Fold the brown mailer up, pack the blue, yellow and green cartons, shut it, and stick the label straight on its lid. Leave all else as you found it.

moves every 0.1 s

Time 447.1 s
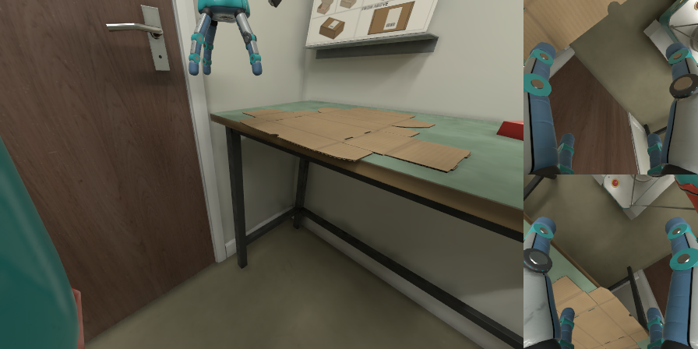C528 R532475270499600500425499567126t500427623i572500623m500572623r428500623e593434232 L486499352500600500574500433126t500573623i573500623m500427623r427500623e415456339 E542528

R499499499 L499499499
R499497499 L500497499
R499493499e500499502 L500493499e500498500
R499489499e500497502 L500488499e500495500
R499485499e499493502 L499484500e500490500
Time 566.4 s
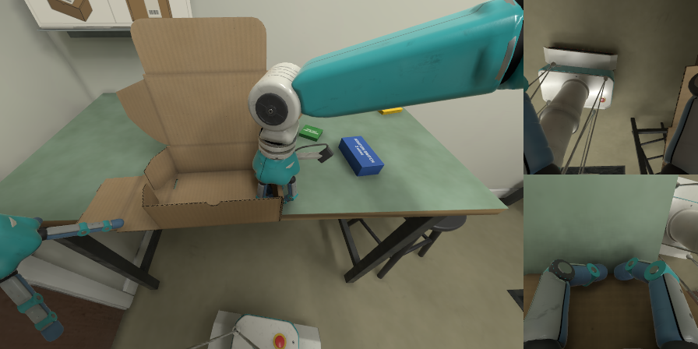C548 R508582311501600499434500425011t500486620i514500619m500511617r489500617e566500282 L422580271500600499431500572126t500602602i604500600m500398602r396500600e359495249 E508548

L503530477500493500500
L501532491
L500526501
L499516507
L499507506
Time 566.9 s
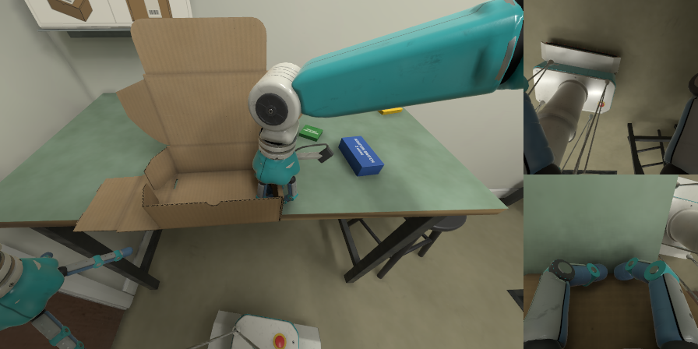C548 R508582311501600499434500425011t500486620i514500619m500511617r489500617e566500282 L423596263500600500425500566126t500602602i604500600m500398602r396500600e363505244 E508548

L500501503
hold
hold
hold
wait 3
R501510499t500502500i496500499m500497500r502500500 L500490498
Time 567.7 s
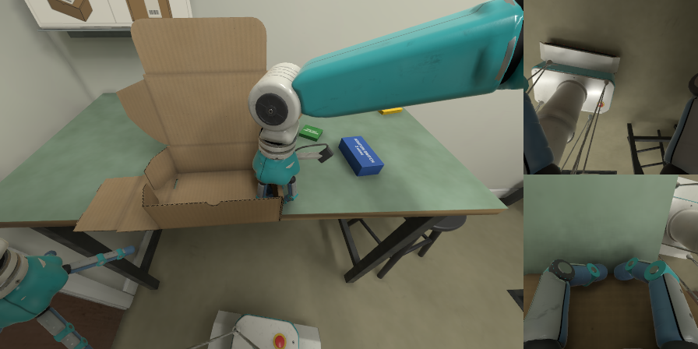C548 R508582311501600499434500425011t500486620i514500619m500511617r489500617e566500282 L423596264500600500425500566126t500602602i604500600m500398602r396500600e363505244 E508548

R501508500t500499500i499500500m500499500r501500500 L500481496e495488503
R500505500t500498500i501500500m500501500r499500500 L499474501499501500500
R499501501501500500500t500499500 L498470510499503500500
R499494505505500500500t500499500i501500500m500502500r498500500 L497472519500504500500
R500487510510500501500 L496476525500505500500
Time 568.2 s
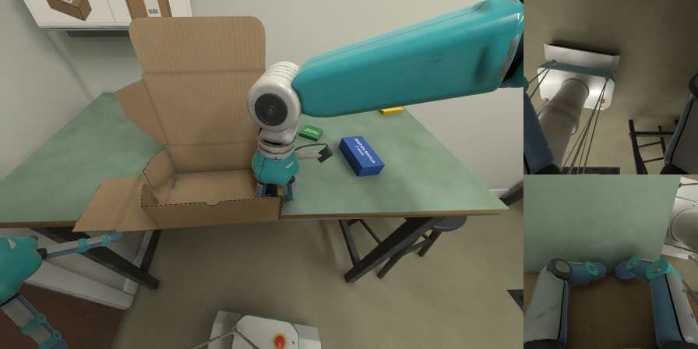C548 R507582311501600501434501424015t500484620i516500620m500512617r488500617e567499282 L422584265500600499427501568126t500602602i604500600m500398602r396500600e360496248 E508548

R500486513515500501500 L495485529500507500500
R499490514519500501500t500494503i506500503m500510505r490500505 L494494531500507500500
R499494514522499501500i507500504m500511506r489500506 L494498532500507500500
R499496514522499502500t500496502i503500502m500507504r493500504 L494499532500508500500
R499499512518500502500t500504499i494500498m500496499r505500499 L495499531500508499500e505495516
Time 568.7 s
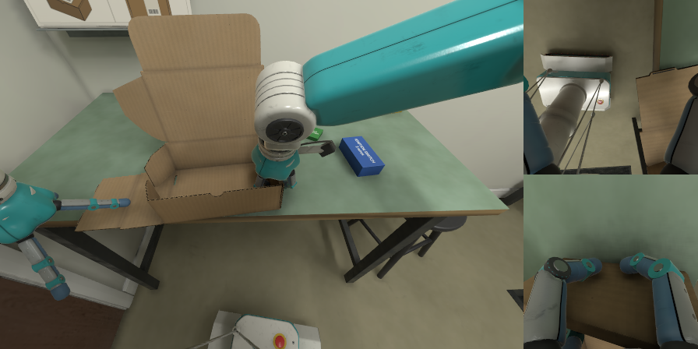C548 R507577320498593537435527429030t500478623i522500623m500522623r478500623e571496283 L419579284500600499438500578126t500602602i604500600m500398602r396500600e361492255 E508548

R499502509513500501500t500507497i489500495m500490496r511500496 L496498531500508499500
R499505505508500501500t500499500i499500500m500500501r500500501 L497499532500508500500
R500508502503500500500t500501500i497500499m500498499r502500499 L500501531500509500500
R501512500t500504499i492500497m500494498r507500497 L502502528500508500500
R501514500r508500496 L505502524500506500500
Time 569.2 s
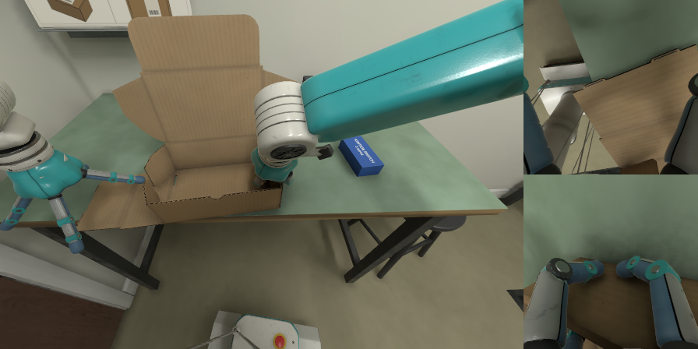C548 R506578323497588547435534432019t500483621i516500621m500516621r484500621e570498283 L418580301500600499451501587126t500602602i604500600m500398602r396500600e365492264 E508548

R502516500t500506498i490500496m500491496r509500496 L509501516
R501517500t500504498i491500496 L512501509501501500500
Ri492500496m500495497r506500497 L515500502
Rt500502499i494500497m500497499r504500498 L517499498500500500500
Rt500501499m500498499 L519499498
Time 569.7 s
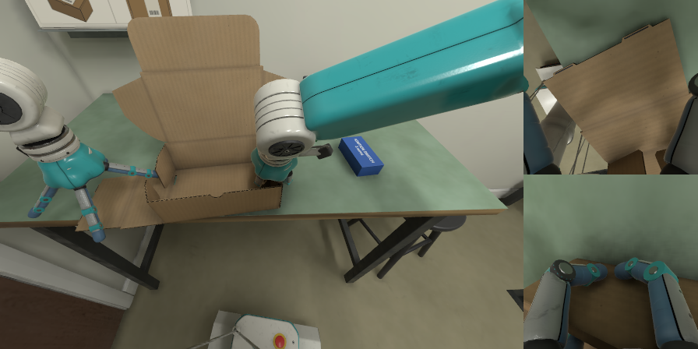C548 R506578323497589545435533432012t500486620i514500620m500512619r487500620e570498283 L425580305500600499453500589126t500602602i604500600m500398602r396500600e369496269 E508548

Ri495500498r503500499 L516499499
Rt500501500m500499499 L501498498r498500498
Rm500498499 L484498497
Rt500502499i493500497m500497498r505500498 L477498496
L479498497
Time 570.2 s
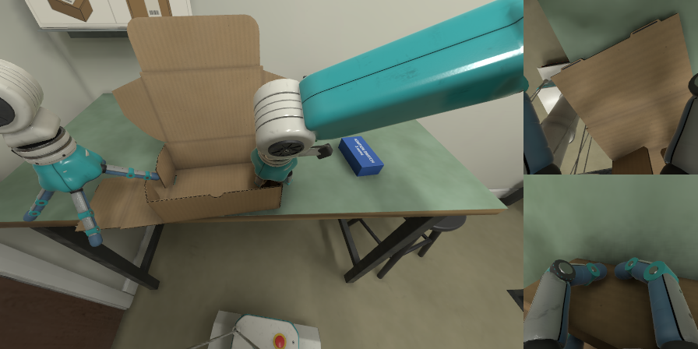C548 R506578323498589545435533432013t500485621i514500620m500512619r486500620e570498283 L424580303500600499453500589126t500602602i604500600m500397602r396500601e368495267 E508548

Ri494500497m500498499r504500498 L487498499
Rt500501500i495500498 L495499501r499500498
Rt500501499i494500497
Rt500502499m500497499
Rt500504498i491500495m500494497r507500496 L500500500
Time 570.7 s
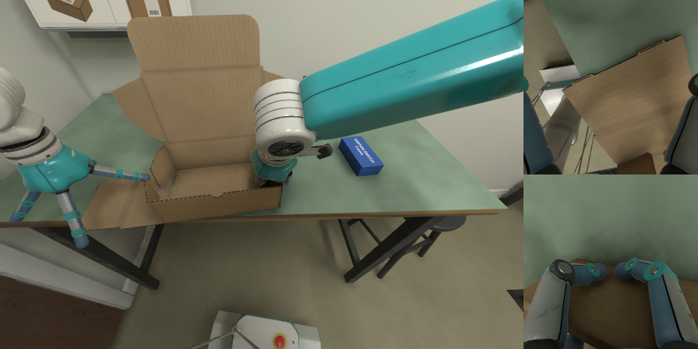C548 R506578323498589545435533432013t500485620i514500620m500512619r487500620e570498283 L420579302500600500453500589126t500602602i604500600m500397602r397500602e366493265 E508548

R501514501505500501500t500511494i482500489m500485491r516500490 L497499490500496500500
R501511501505498501500t500514492i477500485m500481487r521500486 L494498478500492500500
R501508501505497501500m500481487 L495499467500489500500
R501504500505497501500 L498499459500488500500e490494482
R502503498504497501500 L504499454499488501500
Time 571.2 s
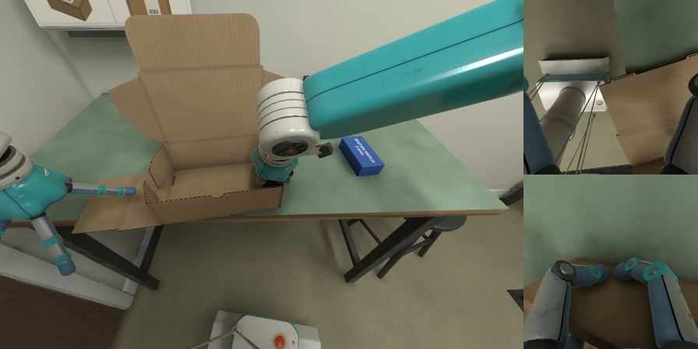C548 R506578323495589545437533429011t500487620i514500620m500512619r487500619e571497283 L418579288500600500440500580126t500602602i604500600m500397602r398500602e361490258 E508548

R502502495504497501500 L509500453499488501500
R502502491504497500500t500513492 L511505454500488500500
R502502488503497499500 L511509456500489500500
R502504489502497499500 L510513459500489500500
R501505491 L510517464500490500500
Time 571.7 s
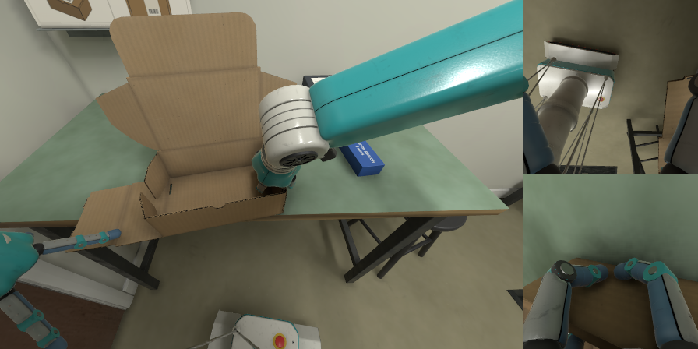C548 R506577319494588547442535427011t500487620i514500620m500512619r487500620e573497283 L424582264500600499424501565126t500602602i604500600m500397602r398500602e360497246 E508548

R502508494 L507524475500494500500
R502511496 L503529487500497500500e508519492
R502514496502501501500 L500525499
R502515496 L499517508
L499508506
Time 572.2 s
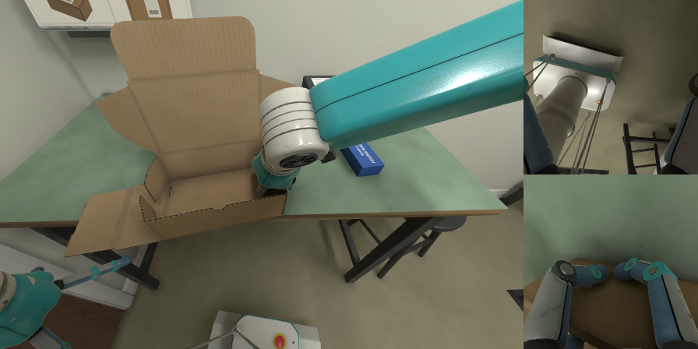C548 R506578319494589545442534426011t500487620i514500620m500512619r487500620e573497283 L425595258500600499420501560126t500602602i604500600m500397601r398500602e363506242 E508548

L500502502
hold
L500499501
L500499502
L500499506500499500500
